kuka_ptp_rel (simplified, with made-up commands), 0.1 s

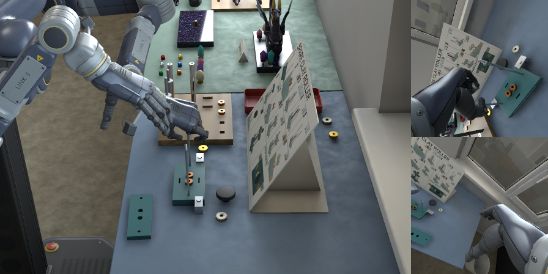R joints 93 93 -40 91 95 -102 1, 361 -471 386, 0 0 -100, 100 0 0, 96, tips 15 -12 123, 21 106 124, 4 106 125, -13 107 122, -28 104 102. L joints -26 94 -106 72 56 -93 78, 444 -157 131, 16 38 -91, -96 26 -6, 16, tips 17 -25 107, 17 -69 110, 6 -43 75, -10 -41 66, -22 -39 60. Torso joints 546. Base. Camera 531 -1569 1100, -3 83 -56, 100 1 -3

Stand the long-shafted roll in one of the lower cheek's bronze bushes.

L: GRIP(56.3)
L: SET_thumb({thumb_x -0.9, thumb_y 13.0, thumb_z 4.7})
L: SET_index({index_x 2.3, index_y -12.3, index_z 3.3})
L: SET_middle({middle_x -0.1, middle_y -19.8, middle_z 18.8})
